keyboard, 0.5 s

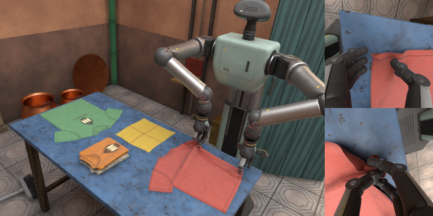R 261 870 1203, 0 100 0, 82 0 57, 0, tips 0 2 141, 23 -12 140, 0 17 150, -23 -11 141. L 465 880 1012, 0 100 1, -57 1 -82, 46, tips 0 33 145, 23 -31 147, 0 -31 147, -23 -32 147. Base. Camera 1716, 3 48 87, 100 -6 0

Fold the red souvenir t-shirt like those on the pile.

L> d2 r8 w1 x3 thumb 0 -2 0 index 0 2 0 middle 0 2 0 ring 0 2 0
